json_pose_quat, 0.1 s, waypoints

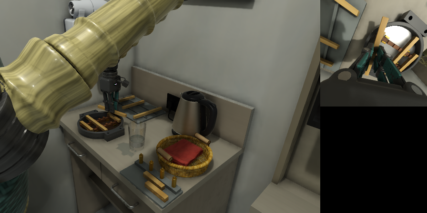R 653 72 77, 0 0 -100, -100 1 0, 12. Base. Camera -60 -589 528, 79 45 -42, 51 -86 5
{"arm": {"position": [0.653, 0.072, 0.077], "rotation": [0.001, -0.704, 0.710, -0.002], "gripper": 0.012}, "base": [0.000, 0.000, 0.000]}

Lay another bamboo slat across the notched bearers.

{"arm": {"position": [0.631, 0.070, 0.077], "rotation": [-0.002, -0.655, 0.756, 0.000], "gripper": 0.000}}
